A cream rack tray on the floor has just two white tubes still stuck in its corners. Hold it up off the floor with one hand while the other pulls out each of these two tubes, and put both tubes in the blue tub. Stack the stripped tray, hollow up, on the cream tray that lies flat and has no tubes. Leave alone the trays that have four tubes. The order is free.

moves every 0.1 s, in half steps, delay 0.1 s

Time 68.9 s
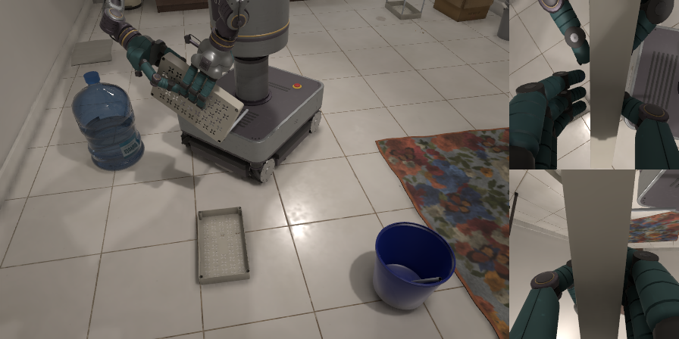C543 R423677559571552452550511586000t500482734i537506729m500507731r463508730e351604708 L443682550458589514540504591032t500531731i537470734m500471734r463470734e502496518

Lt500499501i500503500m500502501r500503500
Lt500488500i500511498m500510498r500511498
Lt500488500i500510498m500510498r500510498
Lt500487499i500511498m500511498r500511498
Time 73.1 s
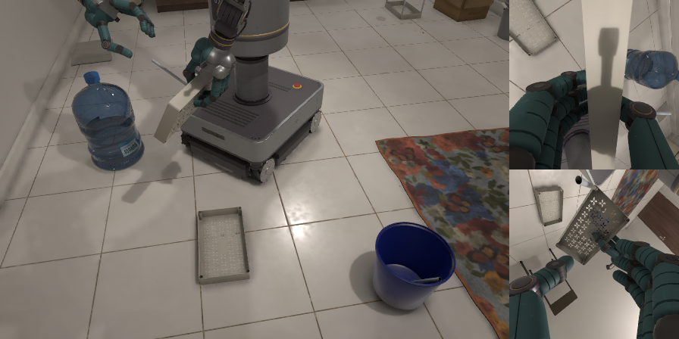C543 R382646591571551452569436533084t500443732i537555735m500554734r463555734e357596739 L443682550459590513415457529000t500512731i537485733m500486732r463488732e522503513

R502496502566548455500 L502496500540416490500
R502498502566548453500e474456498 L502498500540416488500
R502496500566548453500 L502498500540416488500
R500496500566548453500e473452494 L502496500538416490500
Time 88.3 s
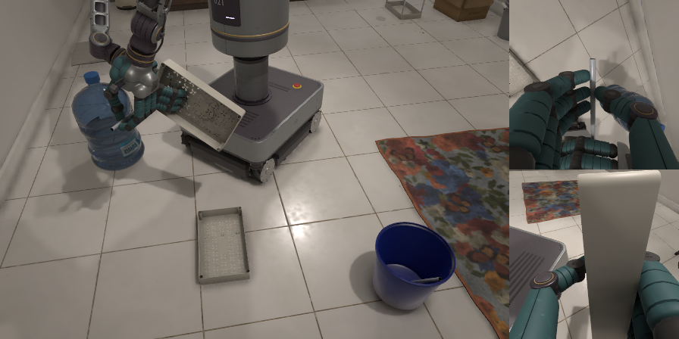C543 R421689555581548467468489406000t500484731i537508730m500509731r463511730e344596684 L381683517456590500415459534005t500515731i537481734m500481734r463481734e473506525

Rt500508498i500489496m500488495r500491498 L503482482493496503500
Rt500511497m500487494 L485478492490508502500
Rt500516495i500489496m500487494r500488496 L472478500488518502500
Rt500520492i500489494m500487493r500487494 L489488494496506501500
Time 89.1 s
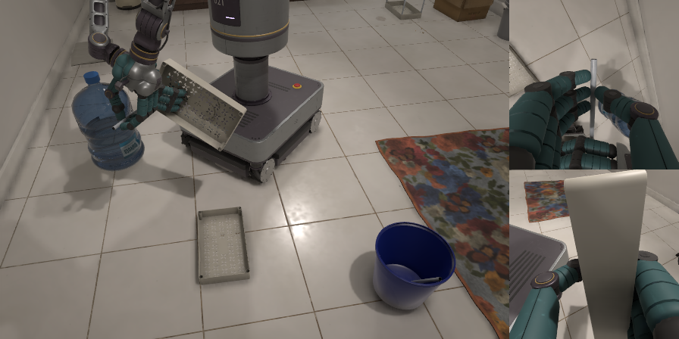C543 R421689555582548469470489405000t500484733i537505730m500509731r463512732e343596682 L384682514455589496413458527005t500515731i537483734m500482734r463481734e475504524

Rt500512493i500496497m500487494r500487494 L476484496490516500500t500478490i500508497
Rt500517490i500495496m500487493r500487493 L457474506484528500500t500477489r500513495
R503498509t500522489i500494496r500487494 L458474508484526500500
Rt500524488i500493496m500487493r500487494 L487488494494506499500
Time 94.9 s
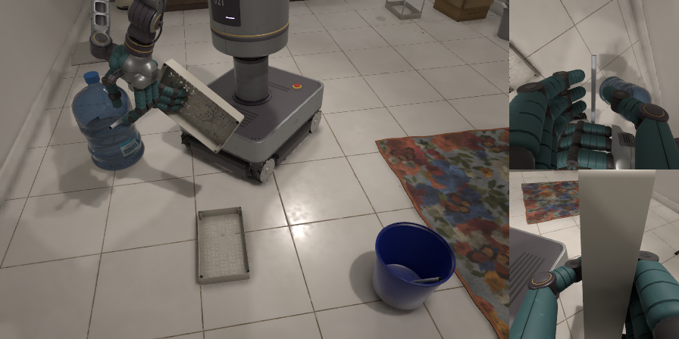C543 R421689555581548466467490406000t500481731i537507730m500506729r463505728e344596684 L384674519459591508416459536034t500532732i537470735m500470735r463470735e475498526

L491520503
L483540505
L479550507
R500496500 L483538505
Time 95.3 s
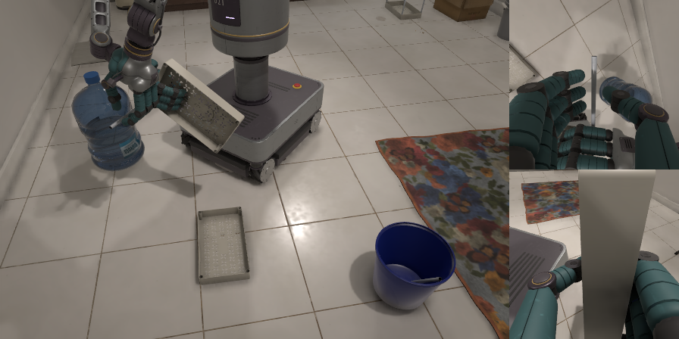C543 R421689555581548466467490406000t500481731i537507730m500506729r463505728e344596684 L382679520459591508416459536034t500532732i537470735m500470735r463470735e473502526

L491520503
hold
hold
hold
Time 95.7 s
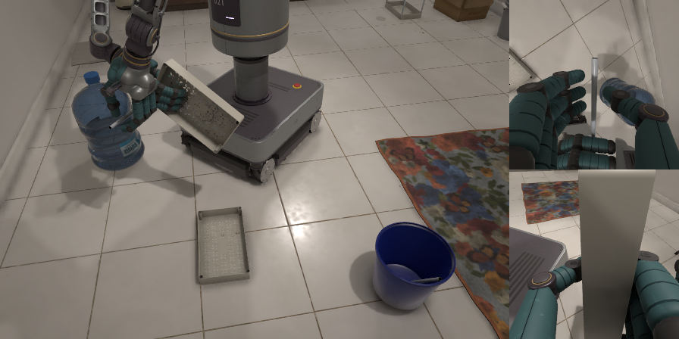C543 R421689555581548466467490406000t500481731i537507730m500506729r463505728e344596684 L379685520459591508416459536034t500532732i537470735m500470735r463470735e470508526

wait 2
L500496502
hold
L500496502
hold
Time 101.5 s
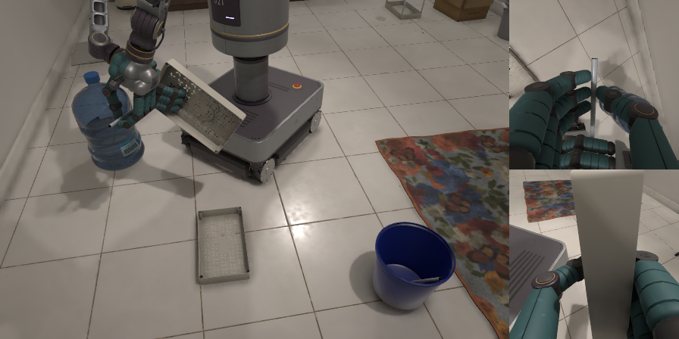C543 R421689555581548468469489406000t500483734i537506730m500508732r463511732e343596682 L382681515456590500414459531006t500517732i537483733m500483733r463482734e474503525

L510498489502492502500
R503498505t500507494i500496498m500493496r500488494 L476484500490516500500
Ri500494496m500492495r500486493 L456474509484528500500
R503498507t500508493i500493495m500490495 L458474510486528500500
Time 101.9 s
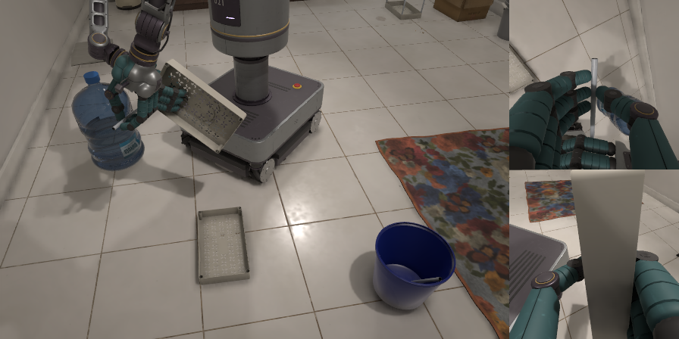C543 R421689555582548469470489405000t500482733i537506730m500508731r463510731e343596682 L382681514455589500415458531006t500517732i537484733m500483733r463482734e477505523

Rt500515491i500492495m500489494 L488488496496506499500
Rt500520489i500492496m500487493r500487494 L521504483508482501500
Rt500523490i500492497 L540514476514470502500
R505500505 L540514478514472502500
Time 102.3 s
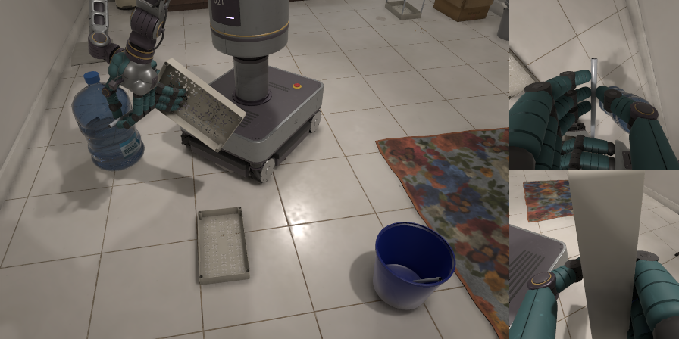C543 R421689555581548468469489406000t500480731i537504728m500506729r463509730e343596682 L382681514456590500414458531006t500517732i537483733m500483733r463482734e474503525

L508500489504492501500
R503498505t500512498i500501501m500497499r500492498 L478486499492514501500
Rt500513499m500495499r500491498 L473482502490516500500
Ri500501501m500493498 L488488498
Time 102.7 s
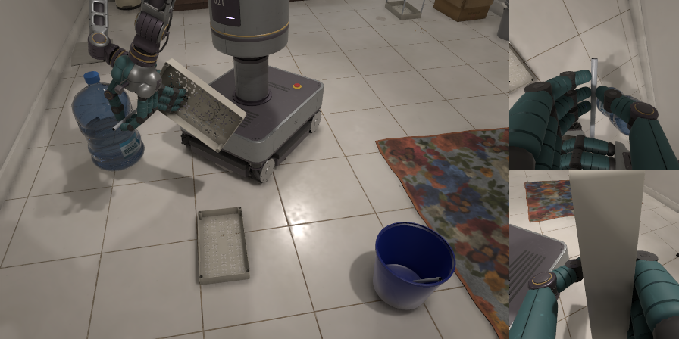C543 R421689555582548469470489405000t500481732i537505729m500507730r463509731e343596682 L382681514455589500415457530006t500517732i537483733m500483733r463482734e477505523

Rt500516496i500498500m500489496r500489496
Rt500520492i500495498m500487494r500487494 L499494492
Rt500523488i500491496 L497494493498500500500
L486486498494510501500
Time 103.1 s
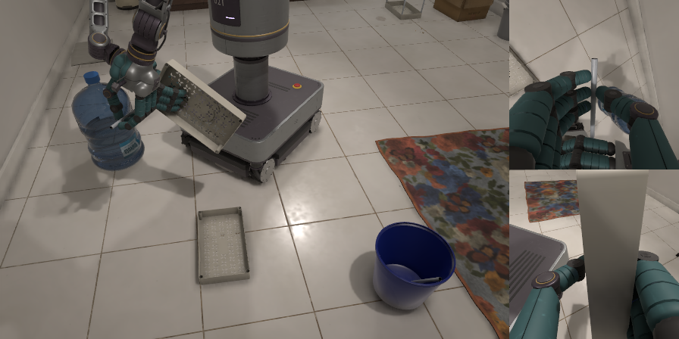C543 R421689555582548468470489405000t500483734i537508731m500508731r463510732e343596682 L382681514456590500415458531006t500517732i537483733m500483733r463482734e475504524

L478480501490516502500
Rt500507495i500495497m500492496r500489495 L495490493496502501500
Rt500511493i500493496m500490495r500487494 L521502481506482501500
Rt500513491i500492495m500489494 L536510475512472502500
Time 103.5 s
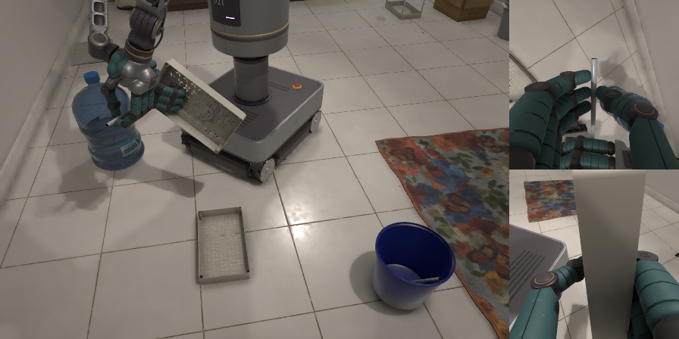C543 R421689555582548468470489405000t500482733i537506730m500508731r463510731e343595682 L380679514456590499416459535006t500517732i537483733m500483733r463482734e474503525

Rt500519489i500491495m500487493r500487493 L536510475512476504500
Rt500524488 L510498485504494503500
Rt500523490m500487494 L481484495492514501500
L459474506484526500500
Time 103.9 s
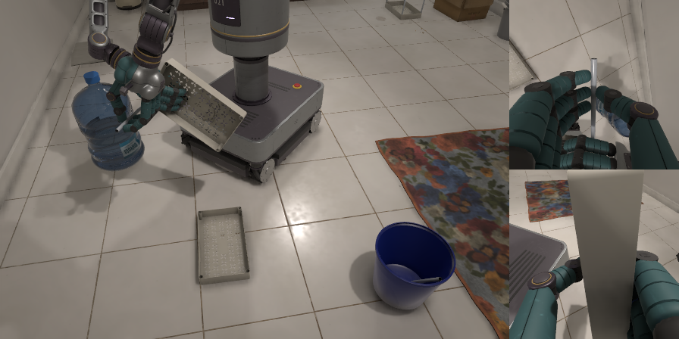C543 R421689555582548469470489405000t500481731i537504728m500506729r463509730e343596682 L384681512454589500414456525006t500517732i537483733m500483733r463482734e480506521

L460474508484526500500
R503498507 L491488495496506499500
L521504481508482501500
L542516474514470502500
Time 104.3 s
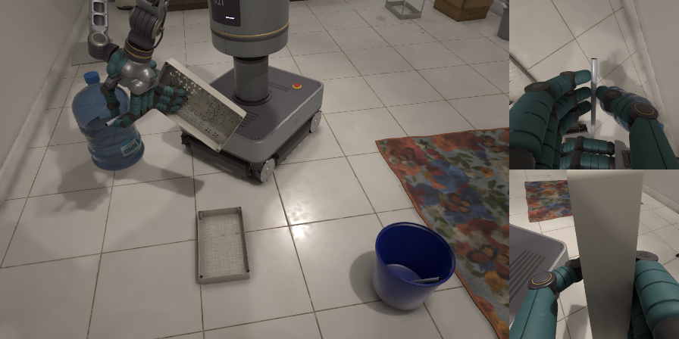C543 R421688555582548468470489405000t500481731i537504728m500506729r463510730e343595681 L380679513455589499416459536006t500517732i537483733m500483733r463482734e474503525

R505500505 L540516476514470502500
L508498487504492501500
L476482498492516501500
R501498506 L456472508484530500500
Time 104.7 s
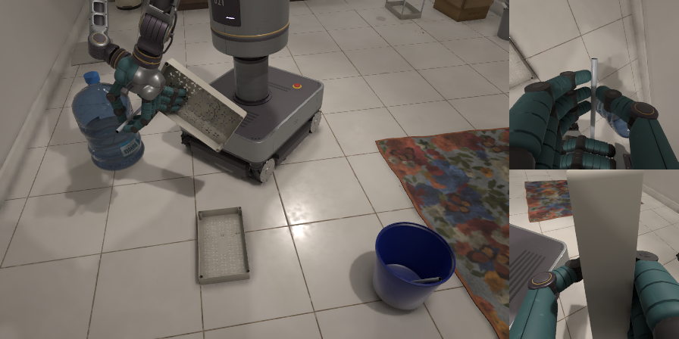C543 R421689555582548469470489405000t500481731i537504728m500506729r463509730e343596682 L384681512454589500414456524006t500517732i537483733m500483733r463482734e481506521

L460474508484528500500
L488488496494506499500
L521506481506482501500
L542516474514470502500
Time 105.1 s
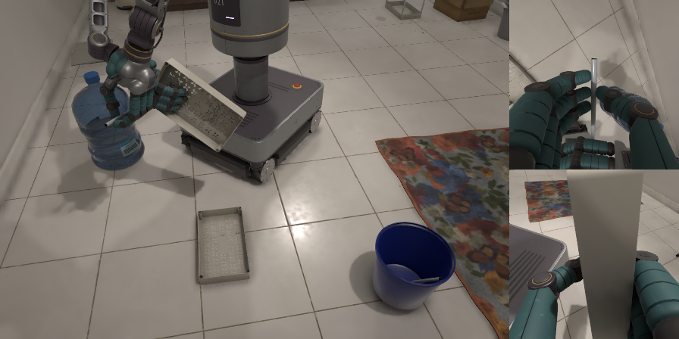C543 R421689555582548469470489405000t500481731i537504728m500506729r463509730e343595681 L380679513455590499416459536006t500517732i537483733m500483733r463482734e474503525

R505500505 L542514478514472502500
L510498487504492501500
R503498507 L478484497492514501500
L472482500490516500500
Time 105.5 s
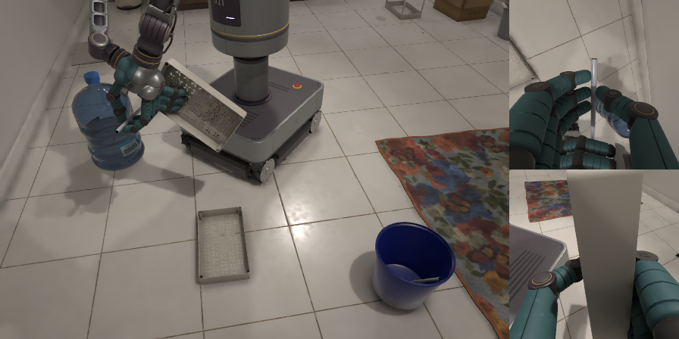C543 R421689555582548468470489405000t500481731i537504728m500506729r463509730e343596682 L385681511454589500414456524006t500517732i537483733m500483733r463482734e480506521

hold
hold
L499494492
L497492493498500500500
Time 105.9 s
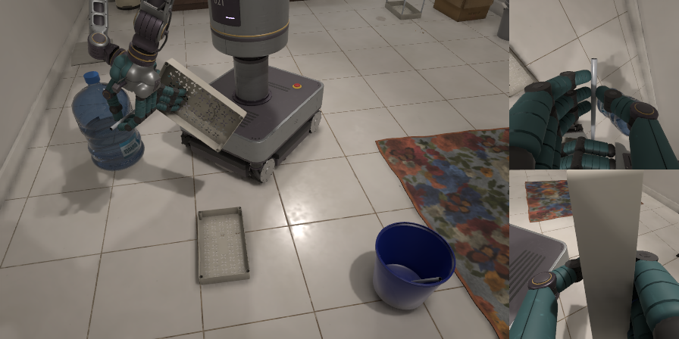C543 R421689555582548469470489405000t500481731i537504728m500506729r463509730e343595681 L382680512455589499415457530006t500517732i537483733m500483733r463482734e478505523

L487484494494508499500
L481478495490512500500
L494484489492500499500
L515496480500486500500
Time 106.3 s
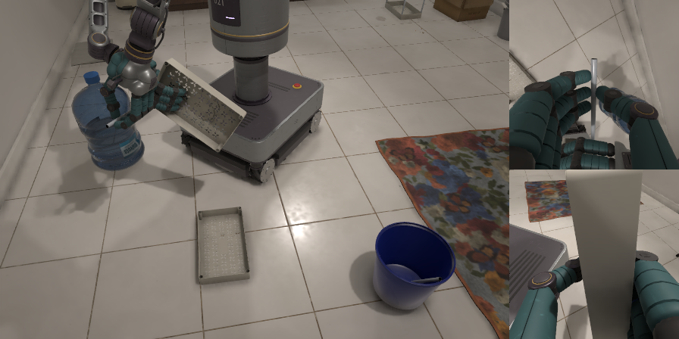C543 R421689555582548469470489405000t500481731i537504728m500506729r463510730e343595681 L380678512455589498417458536006t500517732i537483733m500483733r463482734e475503524

L524502473506480501500
Rt500509499i500499500m500497499r500495500 L523504483508484501500
Rt500514498i500497500m500496499r500493500 L503496490502496500500
Ri500496500m500494498 L487488494496508499500
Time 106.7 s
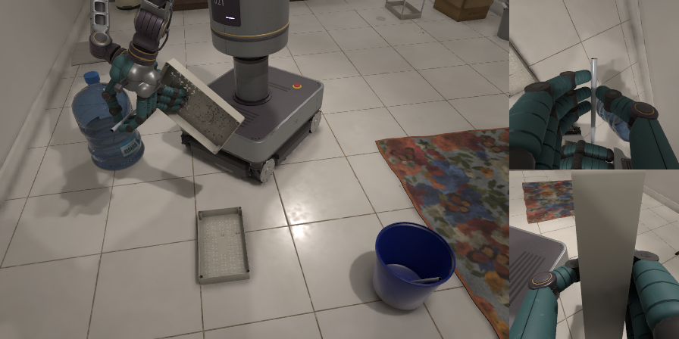C543 R421689556581548467467490406000t500481733i537507730m500507730r463507730e343596684 L383679508455589496413457525006t500517732i537483733m500483733r463482734e478503523

Rt500518495i500492498m500491496r500491498 L484486487496510499500
Rt500522491i500488495m500487494r500490496 L489488476
Rt500525487i500487493m500487493r500489494 L493490467
L491490464
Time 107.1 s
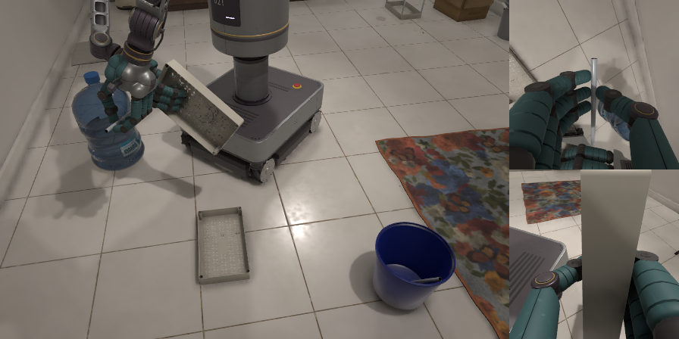C543 R421689556581548466467490406000t500482734i537508732m500507731r463506731e343596684 L381677504455589496414458530006t500517732i537483733m500483733r463482734e475502525

L495494477
Rt500510494i500493496m500495497r500497497
Rt500514491i500491495m500493496r500497497
Rt500518490i500490494m500491495
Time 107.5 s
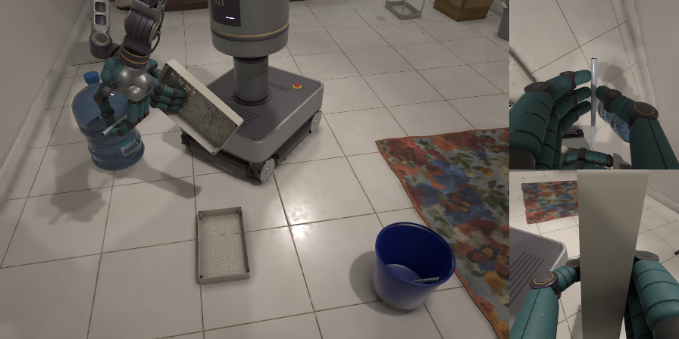C543 R421689556581548466467490406000t500481733i537507730m500507730r463506730e343596684 L380677500455589497414458530006t500517732i537483733m500483733r463482734e474503525

Rt500524488i500488494m500488495r500493496 L503492496498498500500
Ri500487494m500488495r500491496 L507478479
Rr500489495 L515460458
L524446437496496497500
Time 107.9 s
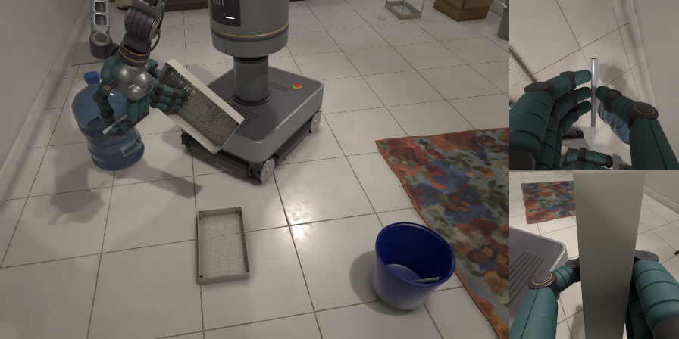C543 R421689556581548466467490406000t500481732i537506729m500506729r463507729e343596684 L380674497455589495414459529006t500517732i537483733m500483733r463482734e474502525

L533442428492492497500
L549444431491490495500
L573456432491488493500
L589470445489488494500
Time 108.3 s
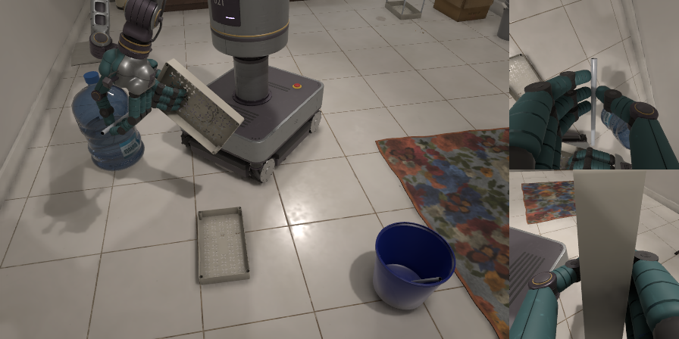C543 R421689556581548466467490406000t500481732i537506729m500506729r463507729e343596684 L389664483458590488411462527006t500517732i537483733m500483733r463482734e477492527

L603486459489488494500
L612496471489490492500
R502496500 L611498473489490492500
L609498472489488492500
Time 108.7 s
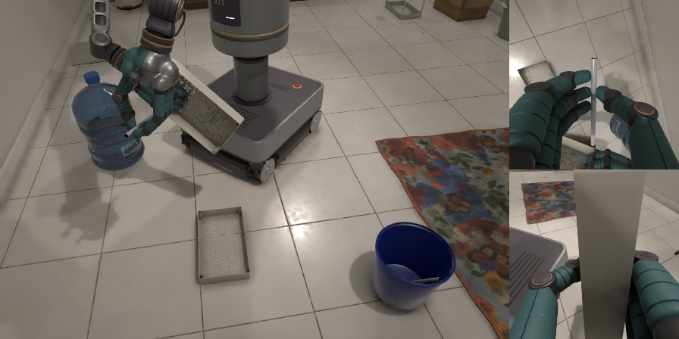C543 R421689556581548466467490406000t500481732i537506729m500506729r463507729e343596684 L410661474463590478408468522006t500517732i537483733m500483733r463482734e486485527

L611500473491488493500
L611500475491488493500
L611502475491488493500
L609502474491488495500e538498492
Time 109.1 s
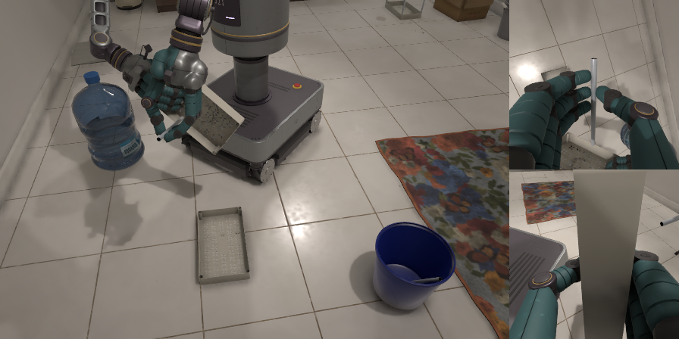C543 R421689555581548466467490406000t500481732i537506729m500506729r463507729e343596684 L433661467469590468405474517006t500517732i537483733m500483733r463482734e498482525

L609506474491488495500e536502491
L609508476489488492500e538506490
L611512479489488492500e538510490
L609514478489488492500e536514487
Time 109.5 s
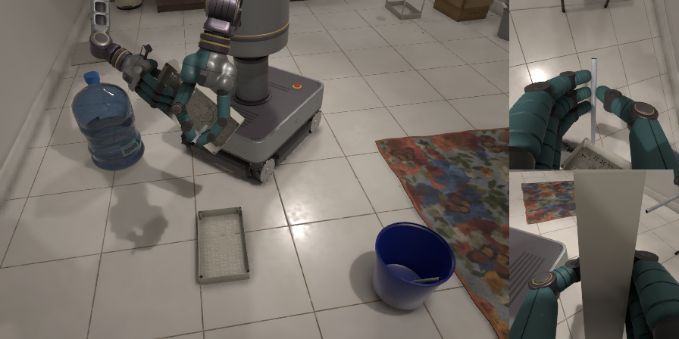C543 R421689555581548466467490406000t500481732i537506729m500506729r463507729e343596684 L456663462476588459403478511006t500517732i537483733m500483733r463482734e508481523

L609516478491488493500e536516487
L609516478491488493500e541522486
L610518480489488494500e539526486
L610520481489488494500e537530485
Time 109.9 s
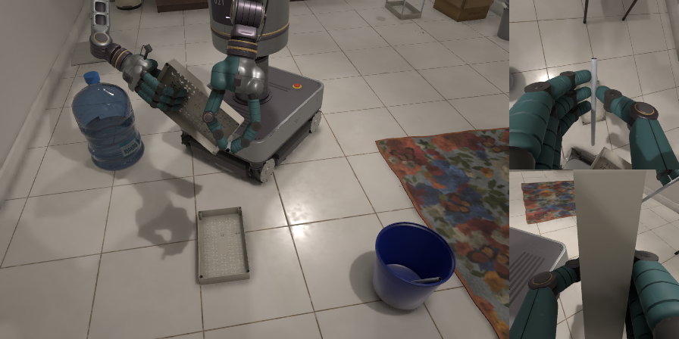C543 R421689555581548466467490406000t500481732i537506729m500506729r463507729e343596684 L478667457484586452401483504006t500517732i537483733m500483733r463482734e518484520

L608522482489488494500e537534485
L608526484489488492500e537536485
L606528484489488492500
L606528484489488494500
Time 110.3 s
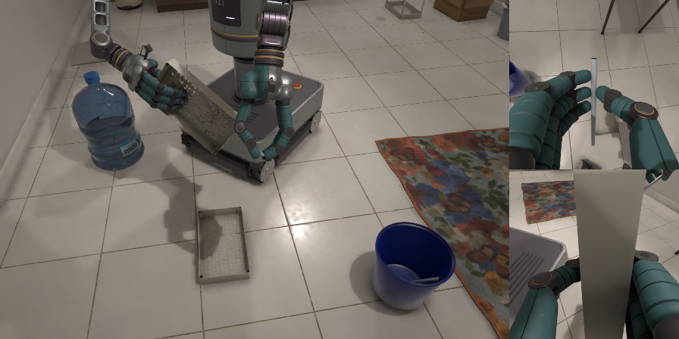C543 R421689555581548466467490406000t500481732i537506729m500506729r463507729e343596684 L501672452491582444401488497006t500517732i537483733m500483733r463482734e528490517

L606528484489486494500
L607530486489486494500
L606528484489488492500
L608530484489488492500e530554488
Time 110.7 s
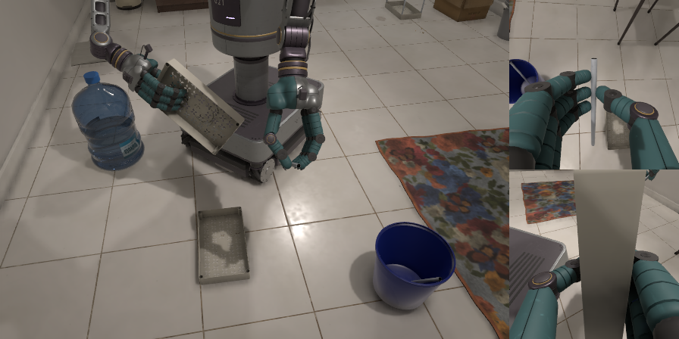C543 R421689555581548466467490406000t500481732i537506729m500506729r463507729e343596684 L524679448500578437401491489006t500517732i537483733m500483733r463482734e538499515

L606530484489488494500e530554490
L605530486489488494500
L605530486489488492500
L608528484489488492500
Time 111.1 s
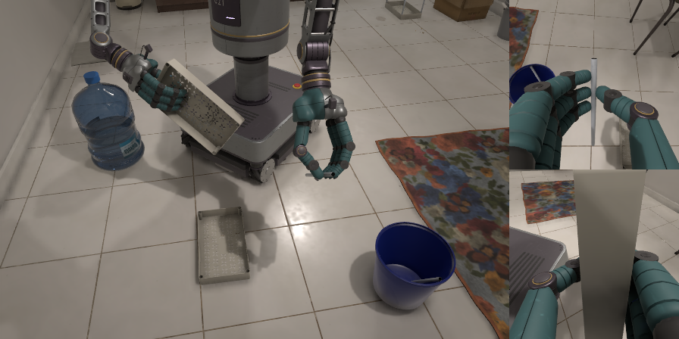C543 R421689555581548466467490406000t500481732i537506729m500506729r463507729e343596684 L546686445508573432402494482006t500517732i537483733m500483733r463482734e546509513

L608528484489488494500
L607530486489488494500
L605530486489486492500e528562500
L606530484489486492500e526564502
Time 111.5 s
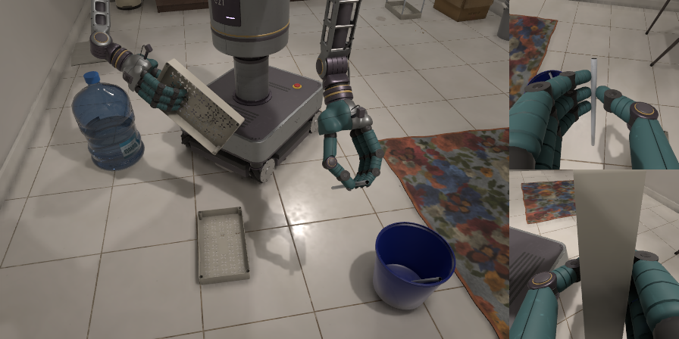C543 R421689555581548466467490406000t500481732i537506729m500506729r463507729e343596684 L571694441518567428404497473006t500517732i537483733m500483733r463482734e557524514

L606528484489488494500e528566504
L608528484489488494500
L606528484489488492500
L605530486489488492500
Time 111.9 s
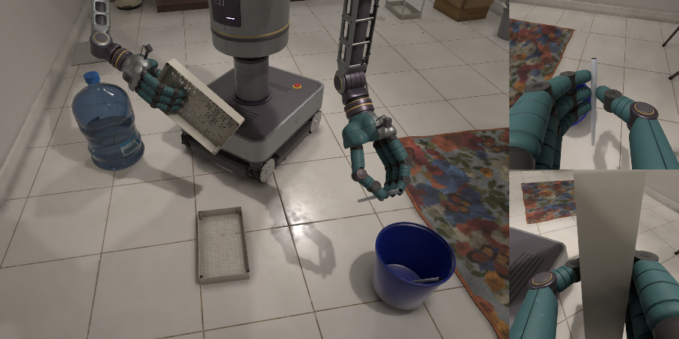C543 R421689555581548466467490406000t500481732i537506729m500506729r463507729e343596684 L591700437526561425406498466006t500517732i537483733m500483733r463482734e562533515

L603528486489488492500
L599526485489488494500
L589524485491488495500
L578520490493490495500e512560514
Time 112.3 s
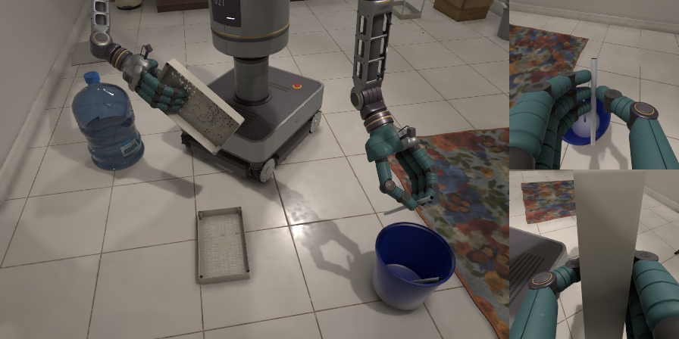C543 R421689555581548466467490406000t500481732i537506729m500506729r463507729e343596684 L613706434534554423409499459006t500517732i537483733m500483733r463482734e570547518

L562514491493492495500
L535506495
L512500500
L498494502500498500500
